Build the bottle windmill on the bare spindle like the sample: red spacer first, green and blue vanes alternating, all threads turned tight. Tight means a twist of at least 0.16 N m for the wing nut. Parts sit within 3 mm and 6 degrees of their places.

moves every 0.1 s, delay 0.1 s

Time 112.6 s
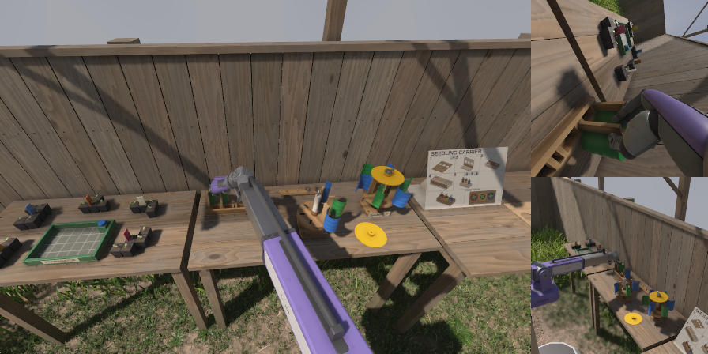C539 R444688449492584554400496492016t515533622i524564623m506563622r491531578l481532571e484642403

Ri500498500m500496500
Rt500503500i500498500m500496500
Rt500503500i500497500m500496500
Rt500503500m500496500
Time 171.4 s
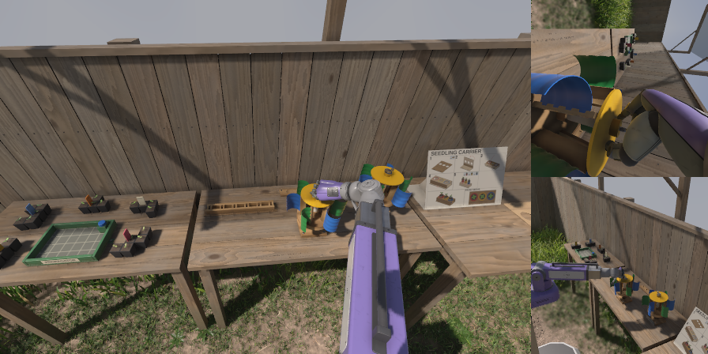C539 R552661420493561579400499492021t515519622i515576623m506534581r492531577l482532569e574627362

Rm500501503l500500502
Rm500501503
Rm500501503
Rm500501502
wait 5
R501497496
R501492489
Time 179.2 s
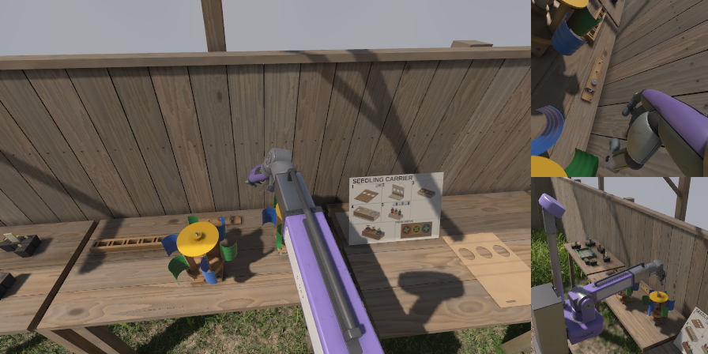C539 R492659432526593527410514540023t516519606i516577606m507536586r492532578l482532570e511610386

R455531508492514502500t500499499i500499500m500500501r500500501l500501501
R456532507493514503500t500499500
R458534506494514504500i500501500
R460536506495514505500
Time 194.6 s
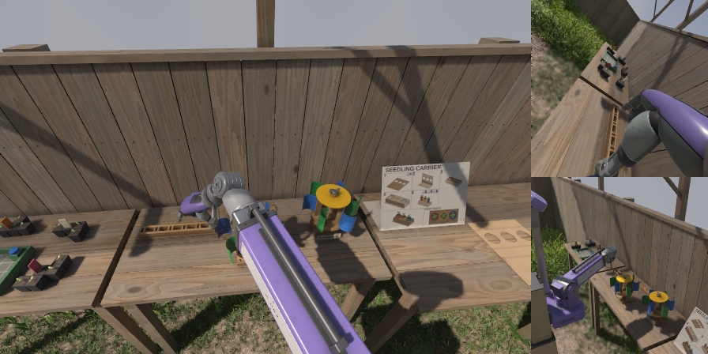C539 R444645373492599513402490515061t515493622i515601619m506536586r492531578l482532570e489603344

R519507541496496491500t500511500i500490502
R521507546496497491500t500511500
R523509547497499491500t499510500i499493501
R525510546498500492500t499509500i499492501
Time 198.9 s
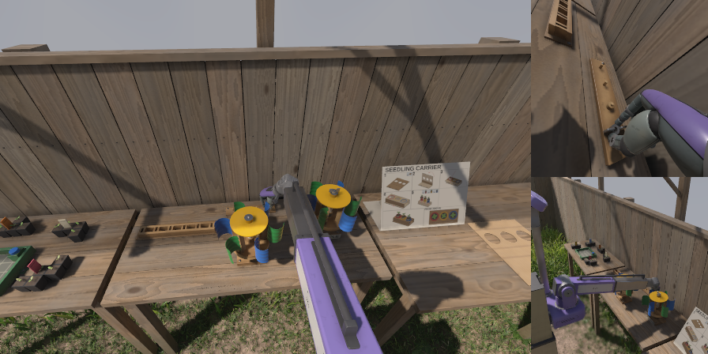C539 R501711453500600500420500560002t515532623i516562622m506536587r492532578l482532570e528655415

Rt502513495i502487497l502499496
Rt501513496m500498496r500499496l502500496
Rm501498496r500499496l502500496
Rm501498496r500499496l501499496
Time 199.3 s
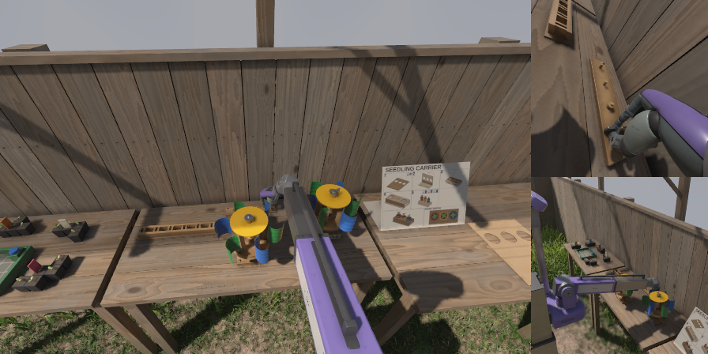C539 R501711453500600500420500559000t515534622i516561622m506534582r492530574l483531565e528655414

Rm501499496r500499496l501499496
Rm500499496r500499496l500499496
R501499500500501500500m500499496r500499496
R501491499m500499496r500499496l500500498
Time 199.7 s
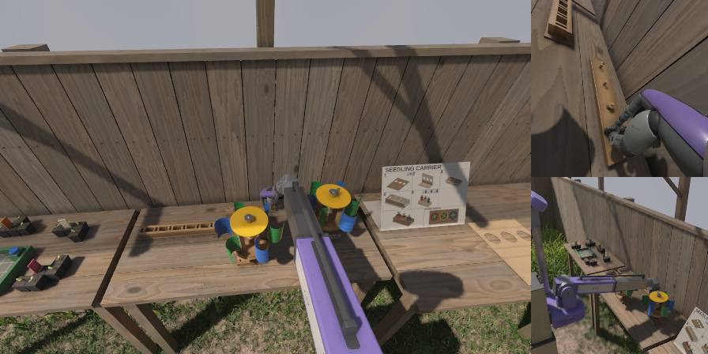C539 R501711453500600500420500560000t515534622i516561622m507532578r492529570l483530560e528655414

R501480499500502500500t501513495m500499496r500499496l501501498
R500466498500507500500
R499456498500514500500m500500497r500500497l500501499
R499452496501518500500
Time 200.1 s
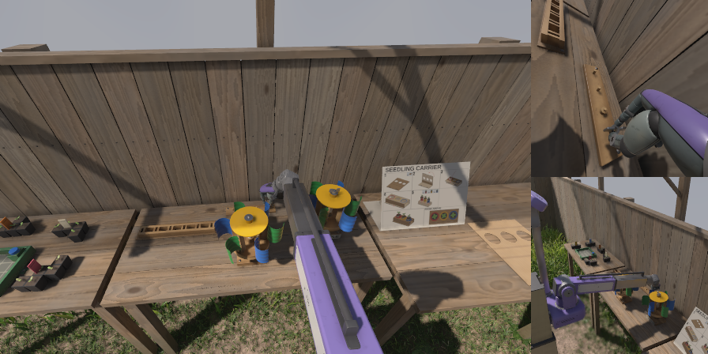C539 R501702452500600500424501565000t515533622i516560622m507531573r492528566l484531558e527649413

R498452494501520500500
R496453492500520500500m500501498r500501497
R496455490500520500500
R495457487500520500500
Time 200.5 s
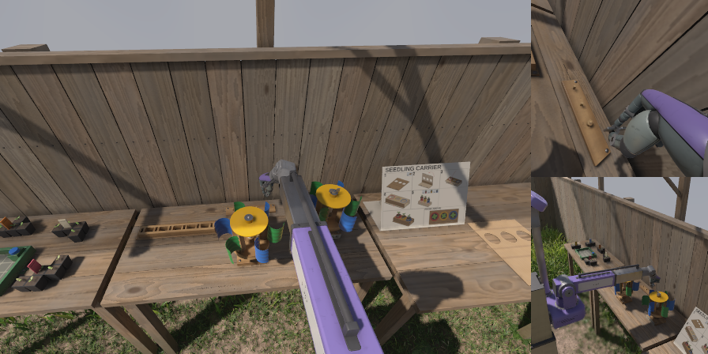C539 R500683450500600500445500583000t515533622i516560622m507532571r492529564l483531557e522633405

R495459485500520500500
R494462482500520500500
R493464479500519500500
R493467476500520500500
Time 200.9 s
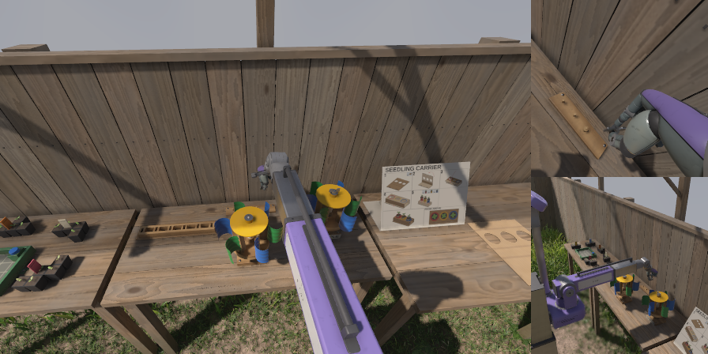C539 R497666443500600500473500596000t515533622i516560622m507532570r493529564l483531557e513616392

R493470475500520500500
R493474473500520500500
R493477471500519500500
R493480469500519500500
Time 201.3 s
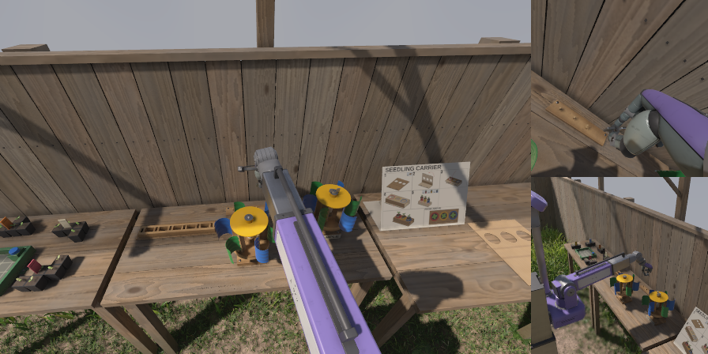C539 R494656434500600500497500600000t515533622i516560622m507532570r493529564l483531557e507609383

R493482468500520500500
R494486467500520500500
R493489467499520500500
R493491466499520500500
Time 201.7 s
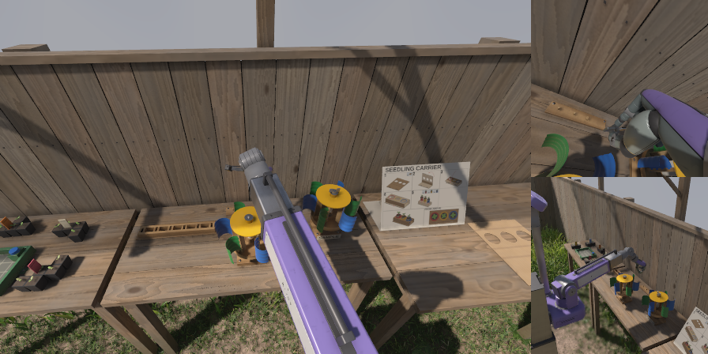C539 R491649421500600501524499597000t515533622i516560622m507532570r493529564l483531557e498604371

R494493467499520500500
R495495467499519500500
R494497467499520500500
R494500468499520500500
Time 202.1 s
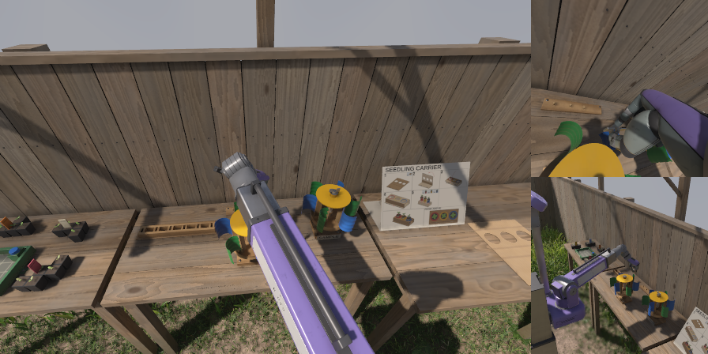C539 R489647408500600501550499587000t515533622i516560622m507532570r493529564l483531557e490601361

R495501468499519500500
R496502469499519500500
R496503470499519500500
R496504475499516500500
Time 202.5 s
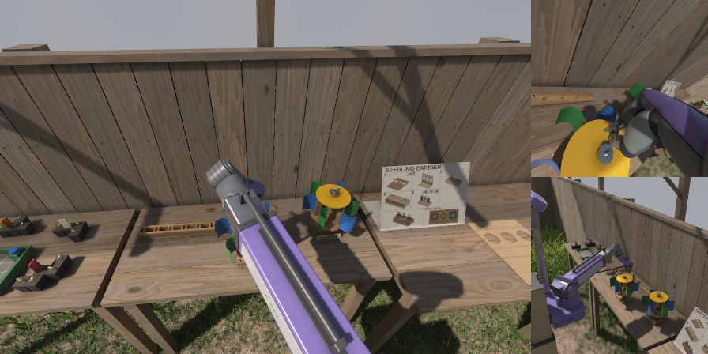C539 R486647396500600501572499570000t515533622i516560622m507532570r493529564l483531557e483602353

R497505481499512500500
R499506489499508500500
R500506495
R501504499
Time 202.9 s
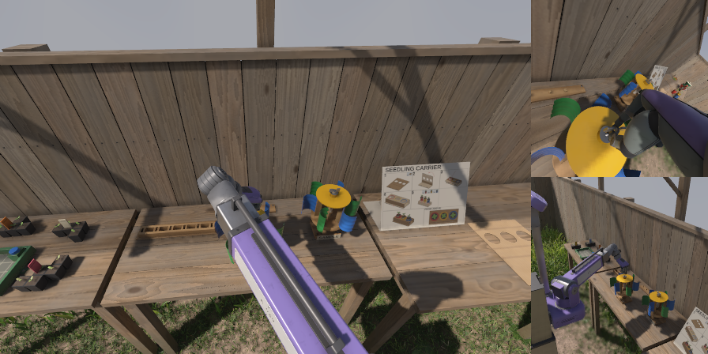C539 R485649389500600501582499558000t515533622i516560622m507532570r493529564l483531557e479603349

hold
hold
R501500499
hold
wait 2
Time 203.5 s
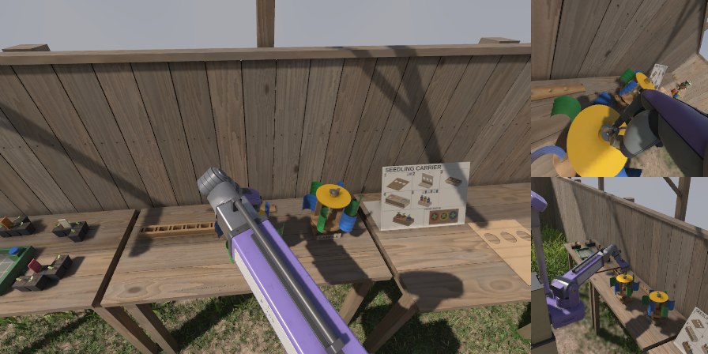C539 R485650389500600501582500558000t515533622i516560622m507532570r493529564l483531557e479604349

hold
R502500500499500501500
R503501501
R503503500
R502504500
R501504500
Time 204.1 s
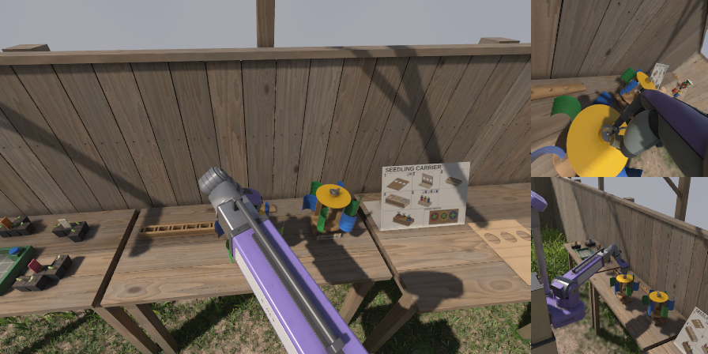C539 R486651389499600500582501558000t515533622i516560622m507532570r493529564l483531557e479605350

R501504500
R502504499
R502504499
R501499500
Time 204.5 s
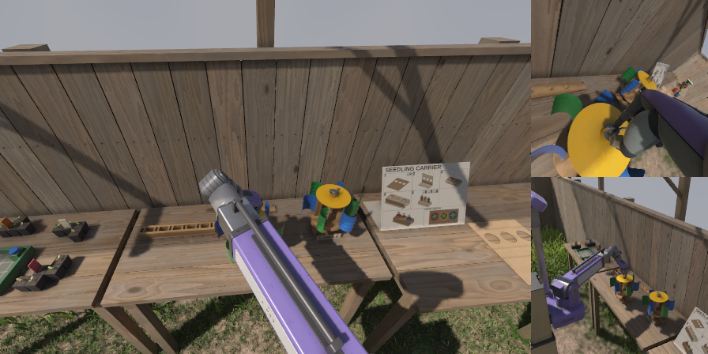C539 R486653389499600500582501558000t515533622i516560622m507532570r493529564l483531557e479606349

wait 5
Rt502513496
Rt501506498i501495499r500500499
Rt500499500i500501500r500501500l499500500
Rr499500500l499500500
Rr499500500l501500500
Rt500499500i500501500r500499500l501500500
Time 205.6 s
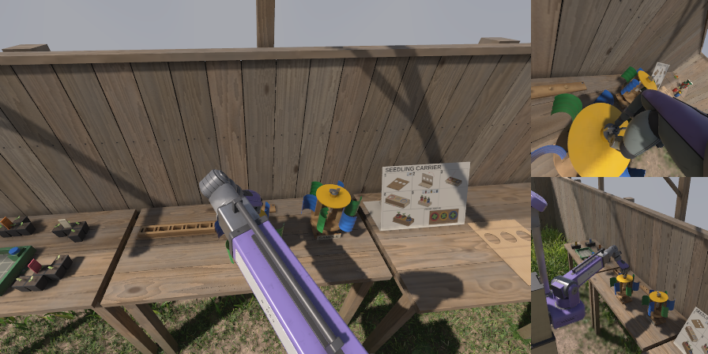C539 R485653389499600500582501558001t515531622i516562622m507532570r492529564l482531557e479606350

Ri500501500
Rt500495500i499506501m500500502r500500501l500500502
Rt500492500i499509501m500500506r499501505l500501505
Rt500490500i499511501m499502511r499501506l500500506
R502499499t500489500i499511500m500502507r500500504l500501509
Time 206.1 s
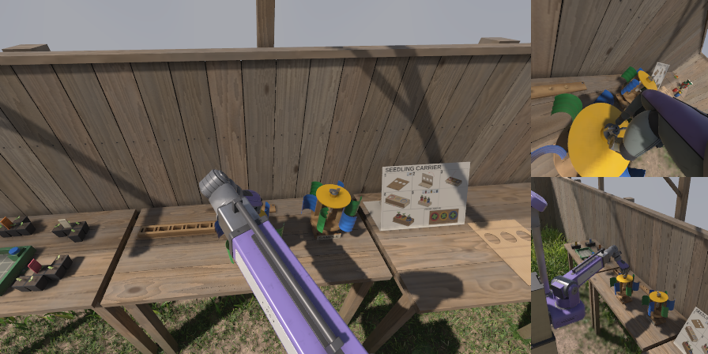C539 R485653389499600500582501558007t515527622i515567623m507532572r492529566l482531558e479606350

Rt500490500i500510500m500501504r500501508l500500505
Rt500494500m500501503r500502507l501500506
Rr499502506l500500505
Rm499501503l500501505
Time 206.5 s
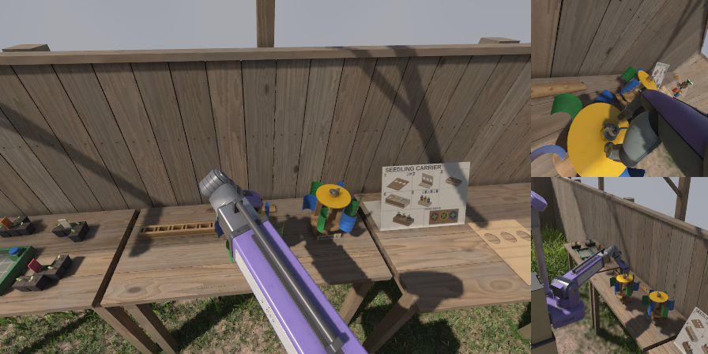C539 R486653389499600500582501558026t515516622i515579623m507534581r492531576l482531567e479606349

R500498496m500501503l500501502
R497495490m500501503l500501502
R496495485m500501503
R496497482m500501503
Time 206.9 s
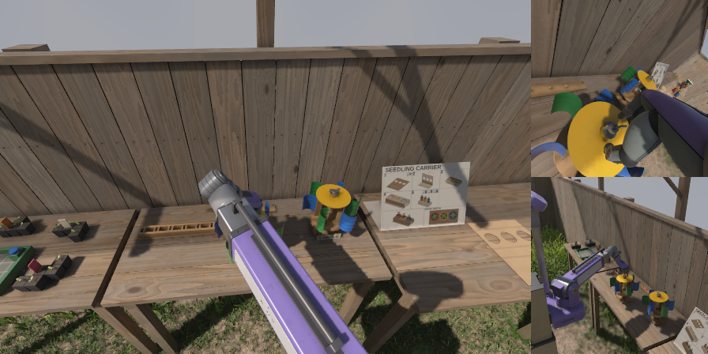C539 R485652387499600500582501558027t515515622i515580623m507535584r491532578l482532570e478605346

R495499483
R492499485
R488499489
R485500493
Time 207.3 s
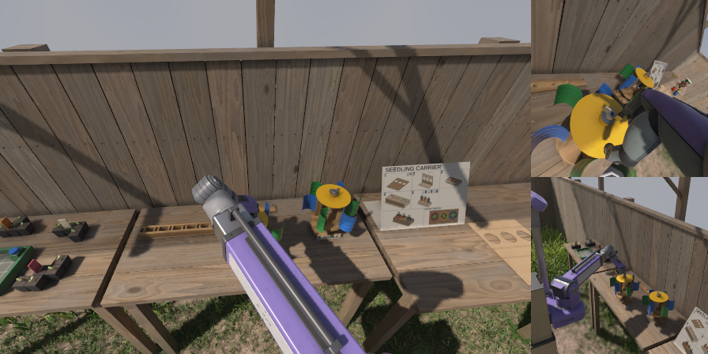C539 R482652381499600500582501558029t515515622i515582623m507536587r491532578l482532570e476605341

R483500500i499497500
R484500506i500496500
R489500512i500495500
R494500516i501495499
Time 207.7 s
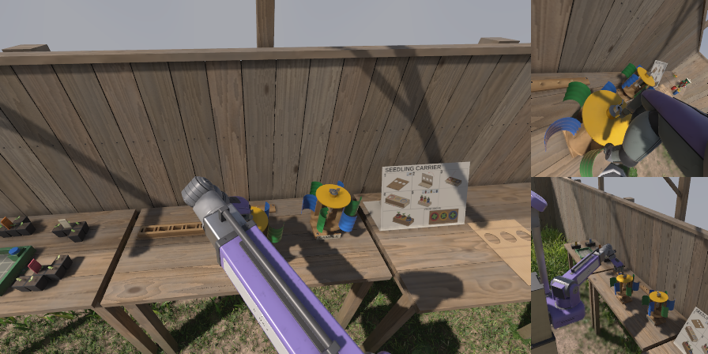C539 R476652381500600500582501558029t515515622i514582623m507536587r491532578l482532570e471605343

R500499518i501497499
R506499517
R513499513i501503500
R517500508i501505501
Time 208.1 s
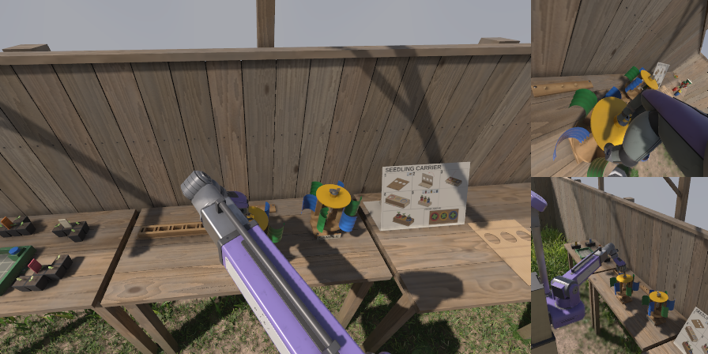C539 R475652387499600500582501558025t515515622i515575622m507536587r491532578l482532570e470605349

R519500502i501506501
R519499496i500508501
R516499490i499508500
R512499485i499507500
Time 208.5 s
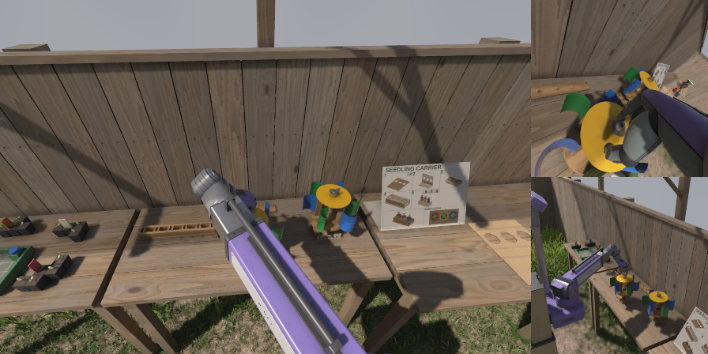C539 R483655387499600500581501558026t515515622i517577623m507536587r491532578l482532570e477608347

R505500482
R499499482i498502500
R493499485i498499500
R488499488i498497500
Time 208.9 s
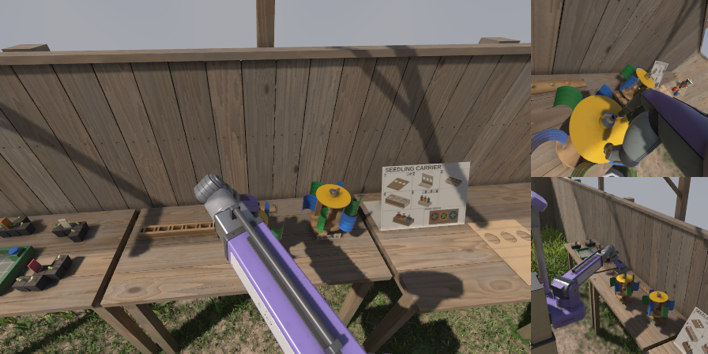C539 R483652383499600500582501558031t515515622i516585623m507536587r491532578l482532570e478606343

R485500494i499495500
R483500500i500493500
R485500506i500492500
R488499512i501492500
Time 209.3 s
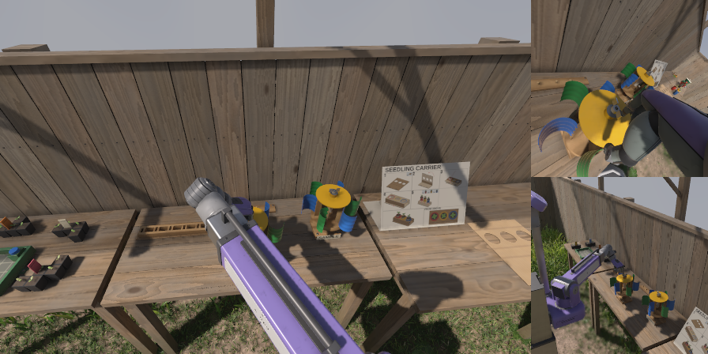C539 R477652380499600500582501558031t515515622i514586622m507536587r491532578l482532570e473606342

R493499516i502493501
R499499518
R507500517
R513500514i501501500
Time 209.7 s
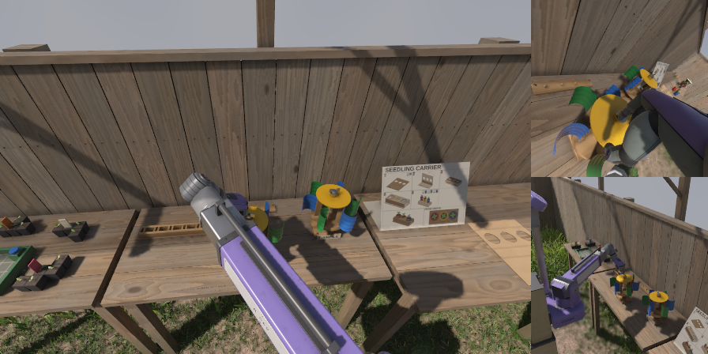C539 R474652386499600500582501558026t515515622i515576623m507536587r491532578l482532570e469606347

R516499508i501503500
R518499502i500505500
R519499496i500509500
R517499490i499511500
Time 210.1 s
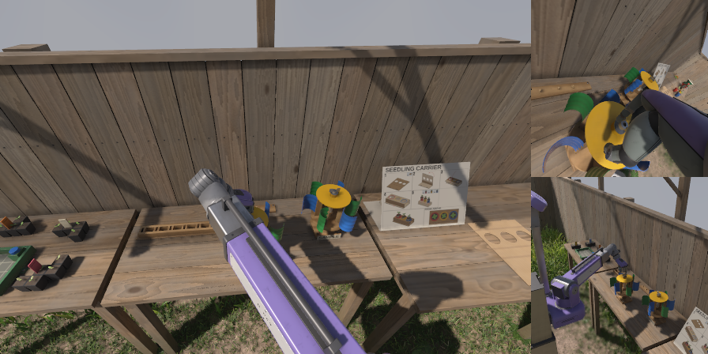C539 R481655387499600500581501558024t515515622i516572623m507536587r491532578l482532570e476608348

R512499485i499510499
R506500482i498507499
R499500482
R493500483
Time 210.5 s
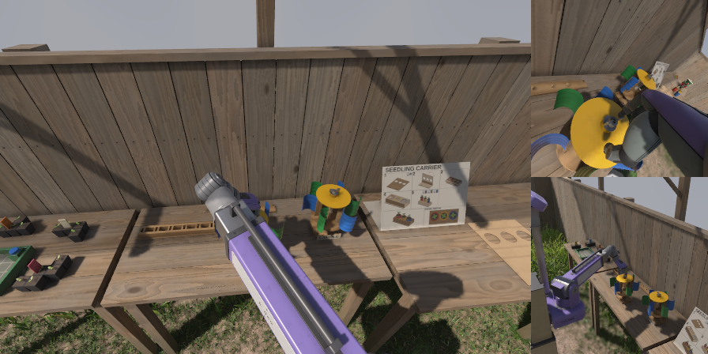C539 R484652385499600500582501558029t515515622i516584623m507536587r491532578l482532570e478606345

R488499488i499498500
R485499493i499496501
R484499500i499494501
R485499506i500492501
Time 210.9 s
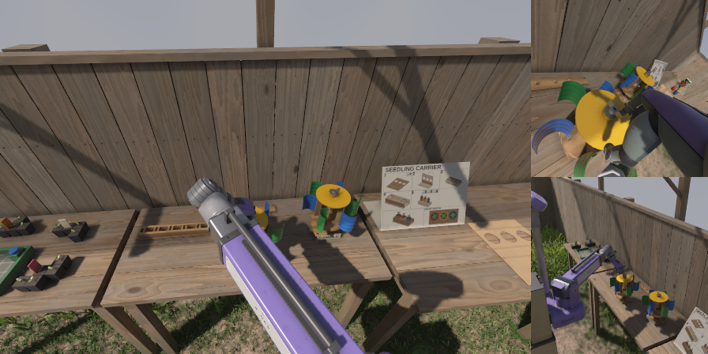C539 R479653380499600500582501558032t515515622i514587622m507536587r491532578l482532570e474606341

R488500512i501491501
R492500516i502491501
R499500518i502494500
R507499518
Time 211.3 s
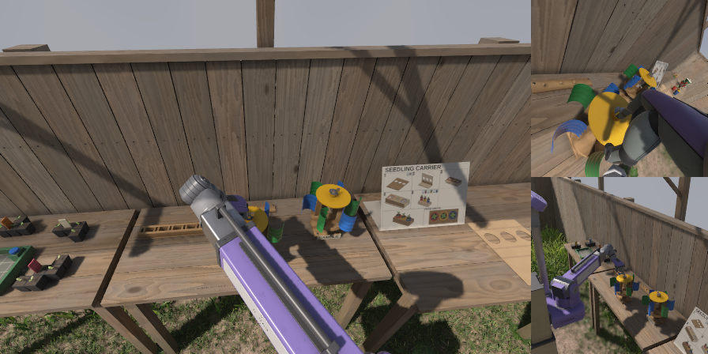C539 R474653384500600500582501557027t515515622i514579623m507536587r491532578l482532570e469606346

R513499514i502501500
R517499509i501504500
R518500502i501506500
R519500496i500508500
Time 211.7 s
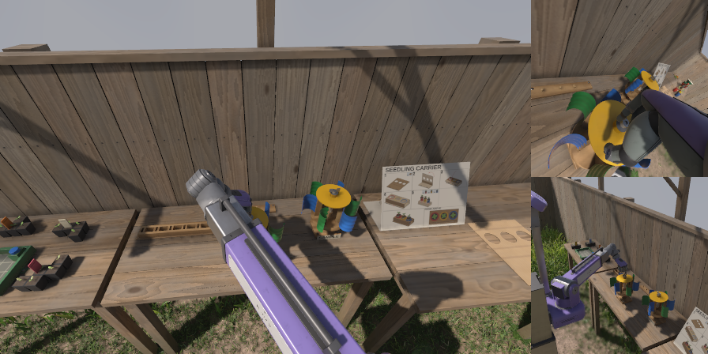C539 R478653389499600499582501558024t515515622i516572623m507536587r491532578l482532570e472606350

R516499490i499510500
R512499485i499509500
R506499482i498507500
R500500482
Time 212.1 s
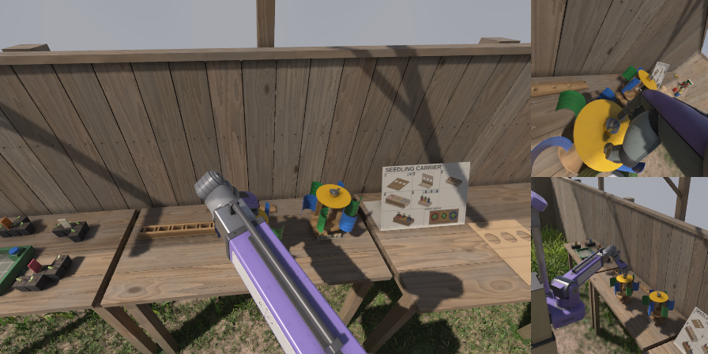C539 R484653385499600500582501558029t515515622i516582623m507536587r491532578l482532570e478606345

R493500484
R488499488i498497500
R485499494i499495500
R483500500i499494500
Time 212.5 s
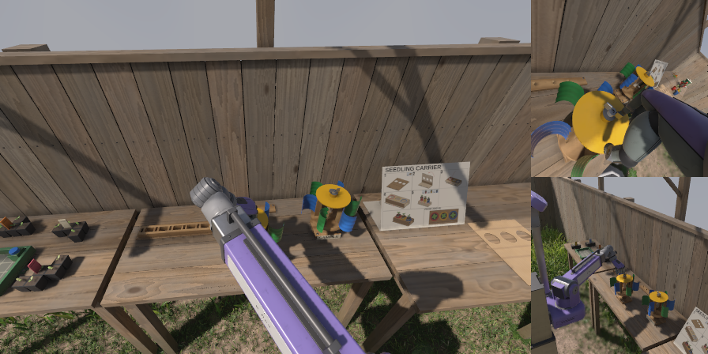C539 R481653380499600500582501558031t515515622i515587623m507536587r491532578l482532570e476606341

R485500506i500493500
R488499511i501492500
R493499515i502493500
R499499518i502494500
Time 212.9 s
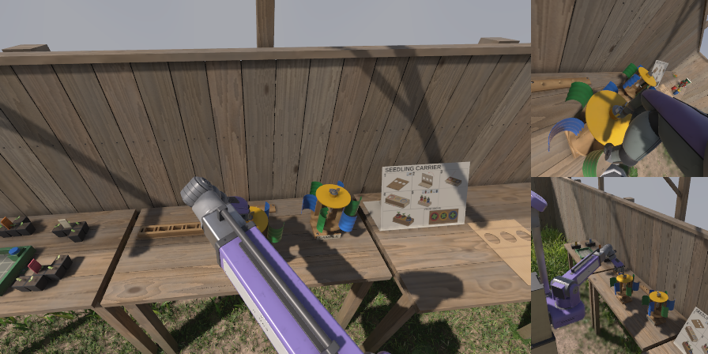C539 R474653383499600500582501557028t515515622i513580622m507536587r491532578l482532570e469606345

R506500518
R512500514i501500501
R515499508i501503501
R516499503i501505501
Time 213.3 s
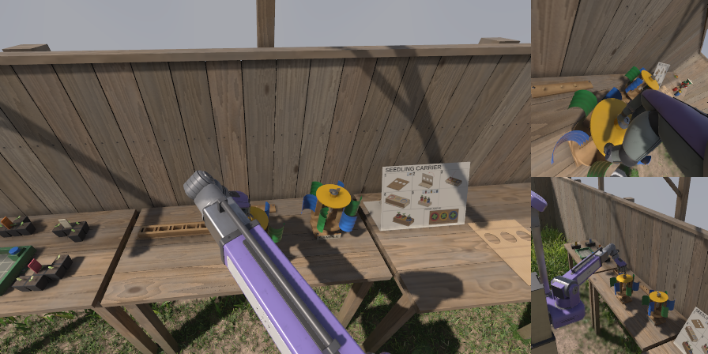C539 R476653388499600499582501557025t515515622i515574622m507536587r491532578l482532570e471606350

R515499499i500508500
R512499497i499509500
R508499496i499509500
Ri499508500
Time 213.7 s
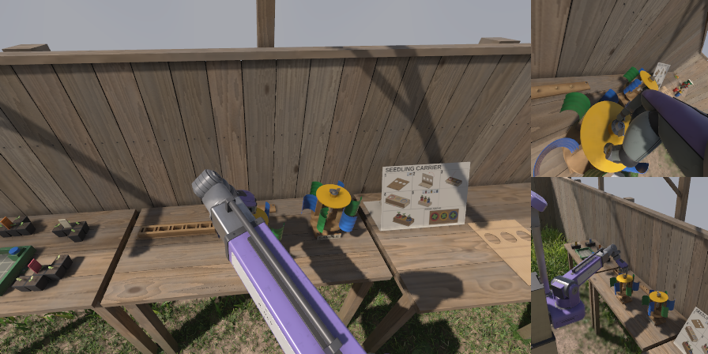C539 R481653389499600500582501558026t515515622i516576623m507536587r491532578l482532570e476606349

Ri499506499
hold
Ri498502499
hold
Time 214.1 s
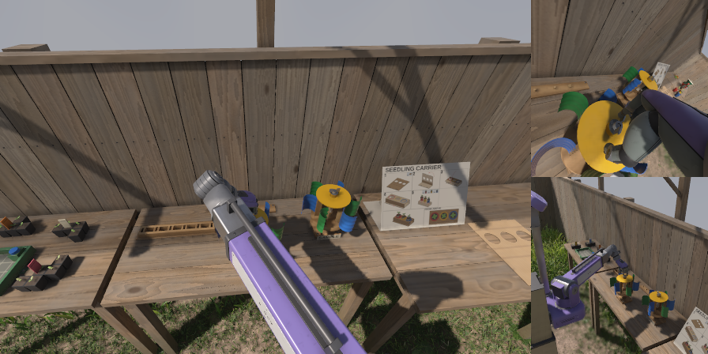C539 R482653388499600500582501558029t515515622i516583623m507536587r491532578l482532570e476606349

R503500498i498500499
R505500496
R505499495
R505499494i499500500
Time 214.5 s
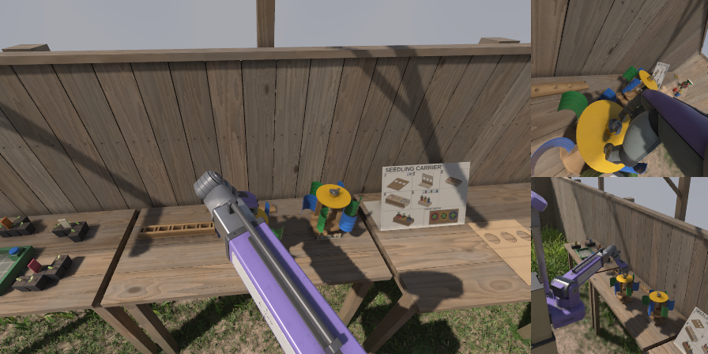C539 R482653388499600500582501558029t515515622i515582622m507536587r491532578l482532570e477606348

R504499494
R503499494i499499501
R503499493
R502499492i499498500
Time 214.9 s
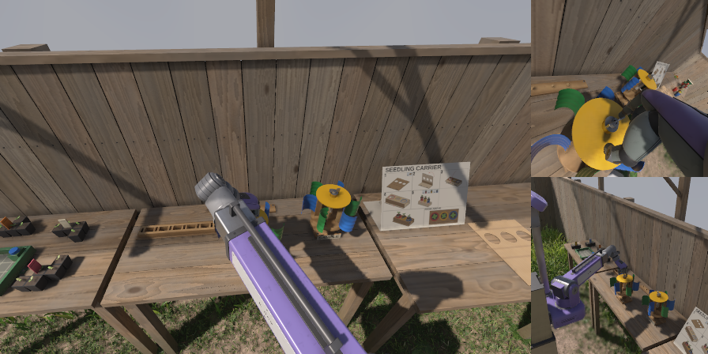C539 R483653386499600500581501558029t515515622i515583623m507536587r491532578l482532570e478606346

R502499492i499497500
R501499492i498495500
R500499491
R499499491i497492500
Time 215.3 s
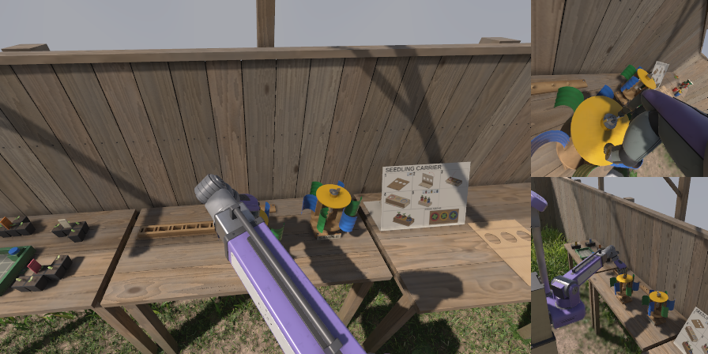C539 R483653384499600500581501558030t515515622i517585623m507536587r491532578l482532570e478606344

R499499491i497490500
R498500490i496488500
R497499490i496485500
R497499491i496482500
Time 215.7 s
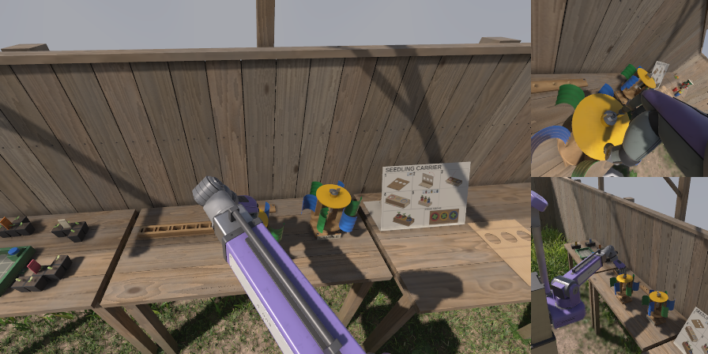C539 R482653382499600500581501559033t515515622i517590622m507536587r491532578l482532570e477606342

R502499499500500500500i496478500
Ri497475500
Ri497475499
Ri498476499
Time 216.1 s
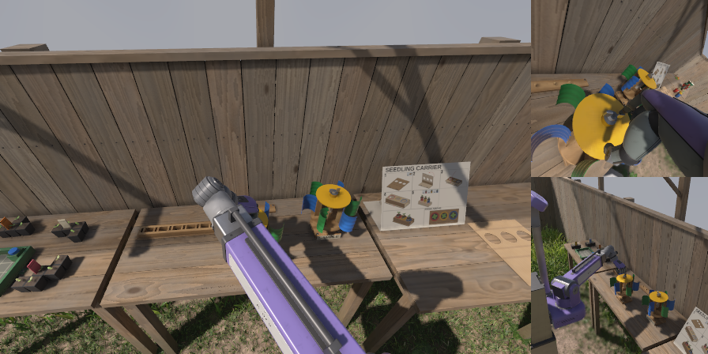C539 R482653382499600500580501560031t515515622i515587622m507536587r491532578l482532570e477606342

Ri499475499
Ri499475498
Rt500495500i499479500
R501499498t500492500i498482500
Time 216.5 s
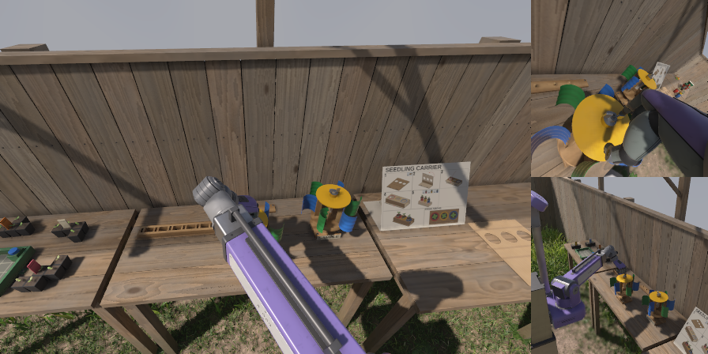C539 R482653382499600500580500560031t515515622i514585623m507536587r491532578l482532570e477606342

R502497500t500489500i498487500
R502489500t500488500i498493500
R499480498t500488500i498501500
R492480498503501502500t500488500i498508499
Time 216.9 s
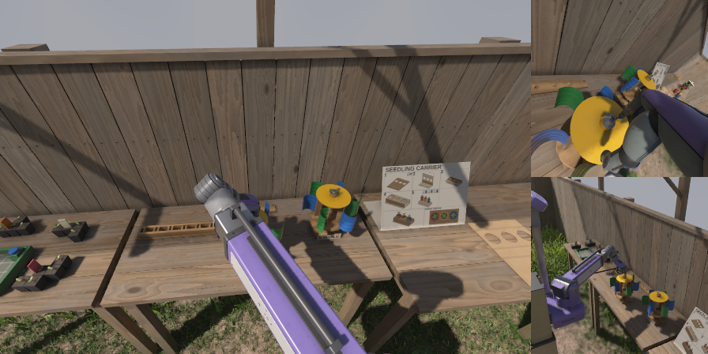C539 R483651383499600500580501559041t515503623i513582623m507536587r491532578l482532570e478605343

R484485500506502504500t500489500i499517497
R474490501511502506500i501519496
R465491500514502508500i502514497
R462492499516502510500i503508498
